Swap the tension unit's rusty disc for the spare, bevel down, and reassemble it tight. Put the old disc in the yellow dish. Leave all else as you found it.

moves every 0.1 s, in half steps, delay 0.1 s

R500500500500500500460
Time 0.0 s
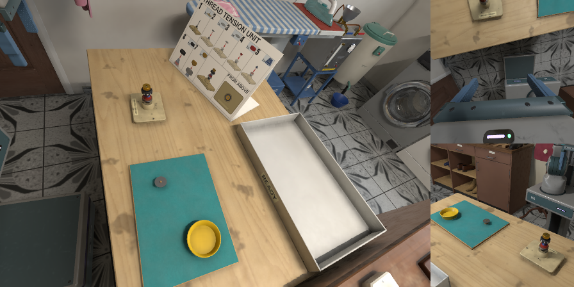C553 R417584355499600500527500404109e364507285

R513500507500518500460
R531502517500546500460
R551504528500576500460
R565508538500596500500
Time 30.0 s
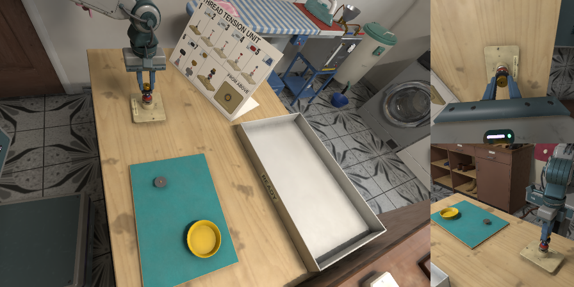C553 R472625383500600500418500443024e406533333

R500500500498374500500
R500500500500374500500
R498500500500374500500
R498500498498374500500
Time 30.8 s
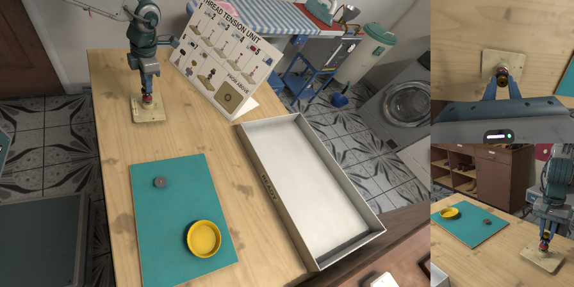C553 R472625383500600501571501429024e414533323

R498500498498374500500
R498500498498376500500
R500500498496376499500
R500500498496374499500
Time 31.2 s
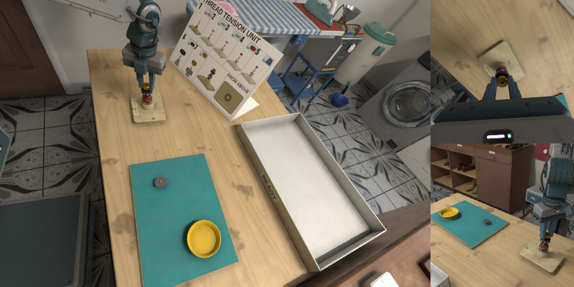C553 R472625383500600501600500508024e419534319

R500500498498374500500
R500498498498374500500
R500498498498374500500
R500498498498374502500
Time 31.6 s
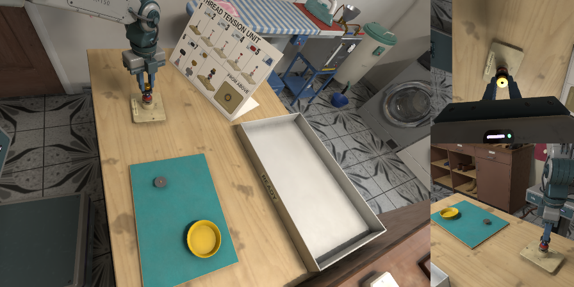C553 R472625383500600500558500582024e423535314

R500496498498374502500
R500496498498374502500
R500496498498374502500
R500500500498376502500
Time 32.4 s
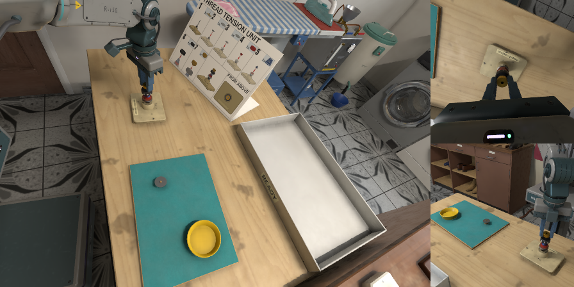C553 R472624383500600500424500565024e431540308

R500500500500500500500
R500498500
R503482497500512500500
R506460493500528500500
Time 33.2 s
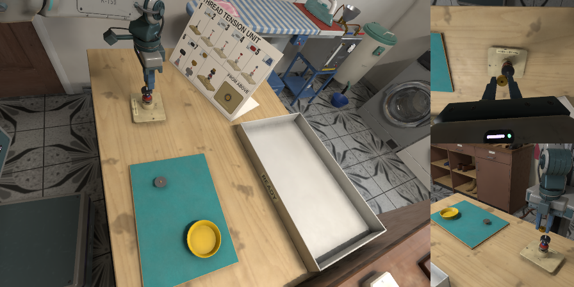C553 R476618379500600500471500596023e428537307

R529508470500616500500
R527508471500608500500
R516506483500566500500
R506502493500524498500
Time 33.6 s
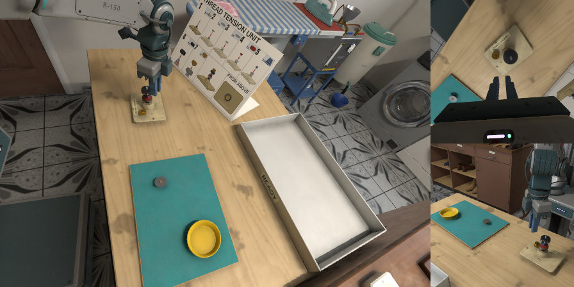C553 R481619373500600500538500593014e426535309

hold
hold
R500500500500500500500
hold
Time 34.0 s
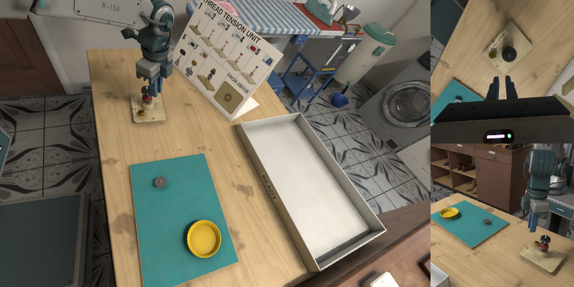C553 R481620373500600500539500592014e426535309

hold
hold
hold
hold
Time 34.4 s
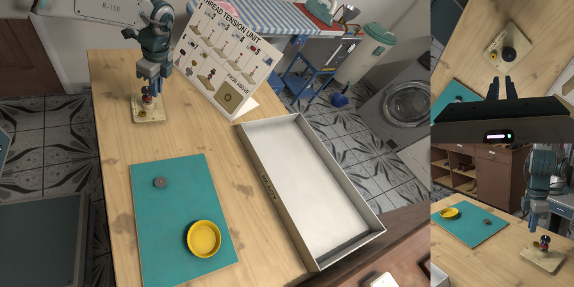C553 R481620373500600500539500592014e426535309

R492500498500474500525
R484500496500446500500
R477500495500420500500
R470500495500406502500
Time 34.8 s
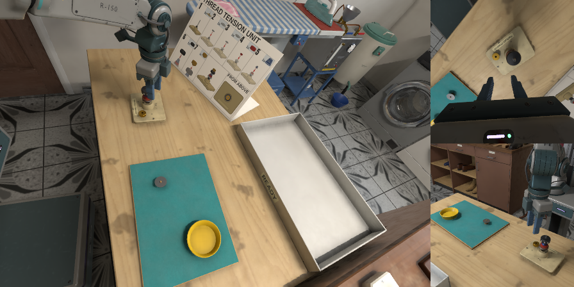C553 R478620373500600500508500600039e426534306

R468502495498396502500
R469504493498394502500
R468516495500394500500
R471532493500402502500
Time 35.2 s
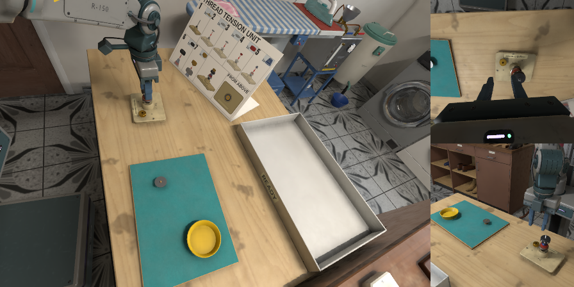C553 R472621372500600500440500580039e427534301

R481560496500436502500
R492578498500474500500
R498576500500496500500
R500556500
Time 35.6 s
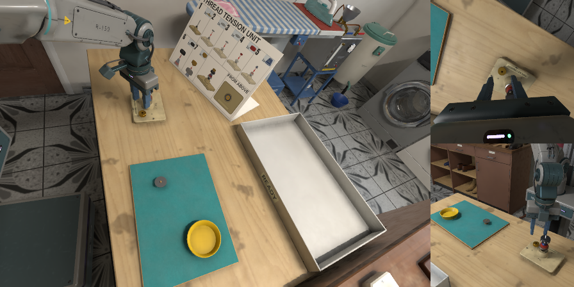C553 R470634371500600500420500560039e432538300

R500530500
hold
hold
hold
hold
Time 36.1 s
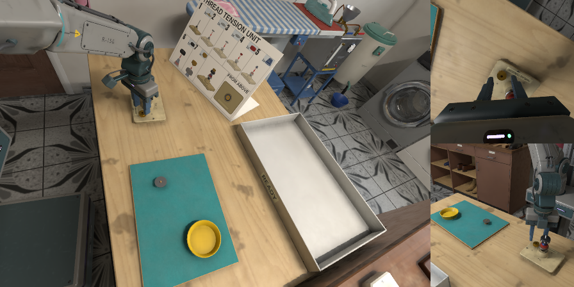C553 R470638371500600500420500560039e433540301

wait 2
R500516498
R500532498
R500540498
R498532500
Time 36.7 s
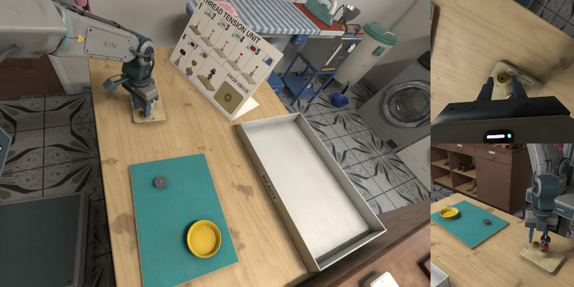C553 R470643371500600500420500560039e434542302

R498520498
hold
hold
hold
R500500500500500500475
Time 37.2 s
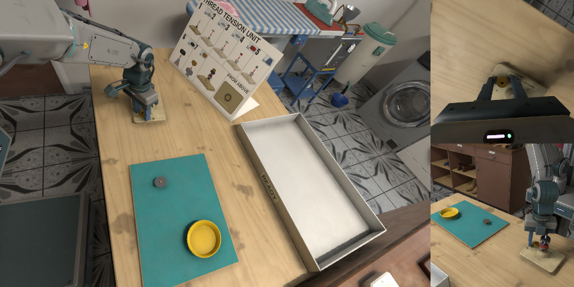C553 R470646371500600500420500560039e435543302

hold
hold
hold
R502496498
R509476490
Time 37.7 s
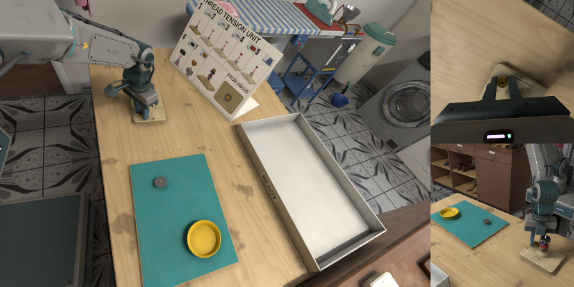C553 R470646371500600500420500560024e435543302

R519456480500504500500
R534454469500534500500
R545468463500568500500
R546482470500596500500
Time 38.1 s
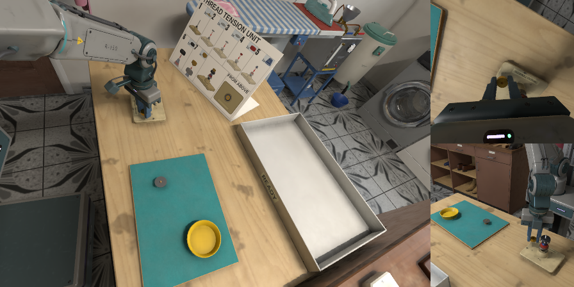C553 R476638365500600500435500576024e433539299

R536490479500610498500
R529496490500618498500
R526498494500618498500
R524500493502618498500
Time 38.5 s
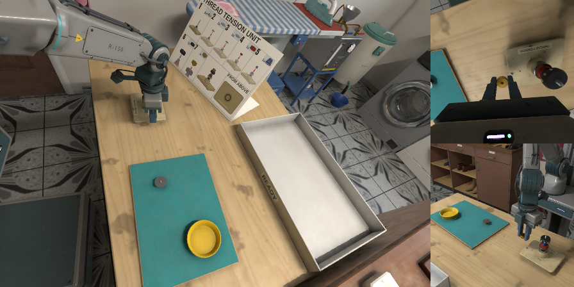C553 R482637363500600500499500600024e431538302

R524500493502618498500
R524498493500618498500
R526498494500618500500
R524498493500620500500
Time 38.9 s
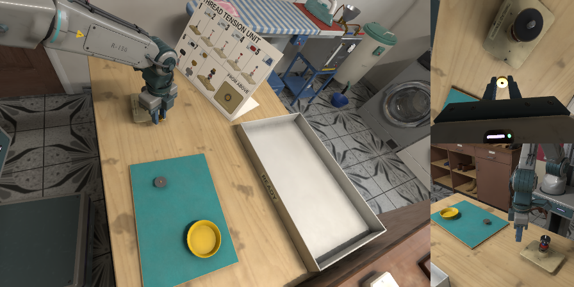C553 R487637361500600500572500569024e429538308

R525500491500620498500
R524502493500618498500
R522506495502618498500
R522510495502618500500
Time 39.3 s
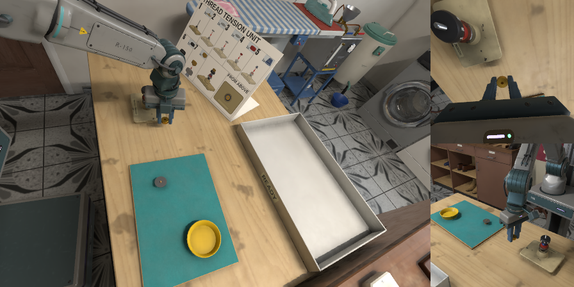C553 R492637360500600500600500494024e427539313

R520516494502618500500
R517524496500610500500
R513532497500600498500
R509536498500576498500
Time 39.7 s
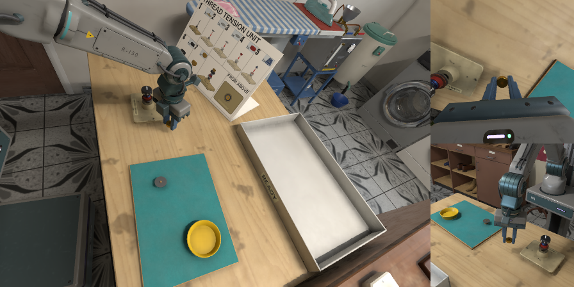C553 R495641359500600500566500425024e428542319

R504538499500554500500
R500534498500528500500
R500530500
R500516500
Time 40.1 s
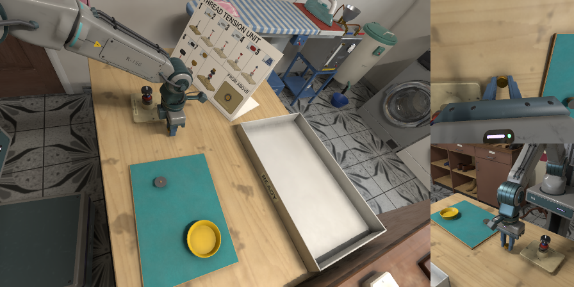C553 R496649359500600499538499407024e429545322

hold
hold
hold
R500502500
R500504500
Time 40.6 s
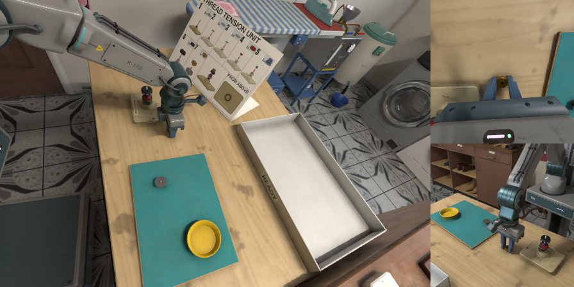C553 R496650359500600500538500408024e429546322

hold
hold
R500502500502500500527
hold
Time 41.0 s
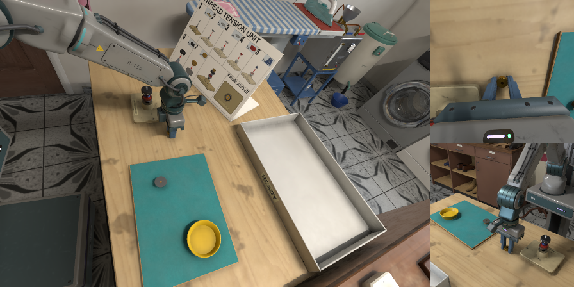C553 R496650359500600500538500408051e429546322

hold
hold
R500486500
R500458500
R495428505
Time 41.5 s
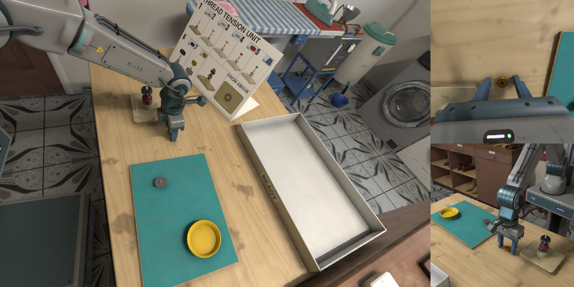C553 R496649359500600500538500408051e428544321

R487408511500502500500
R471406528
R453414545
R439428560
